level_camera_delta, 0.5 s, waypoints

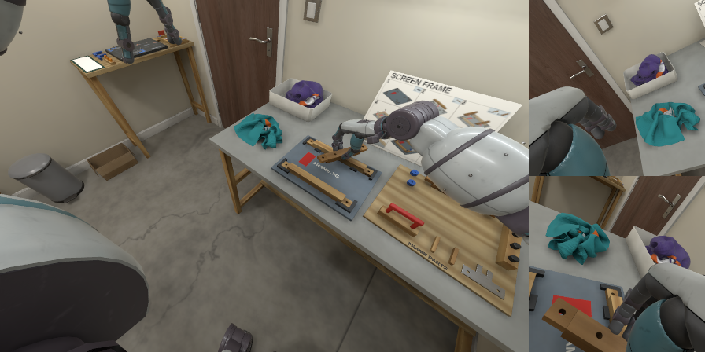R 291 491 508, -7 100 5, -38 -7 92, 24, tips 21 35 153, 29 79 154, 5 80 154. L -270 155 527, 0 100 0, -46 0 -89, 119, tips 21 13 152, 30 -130 154, 6 -130 154. Base. Camera 601, 0 78 62, 100 0 0

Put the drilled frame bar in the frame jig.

R387512551506460501485t502522494i500485495m500493498 L500500500500500500500 B500500500
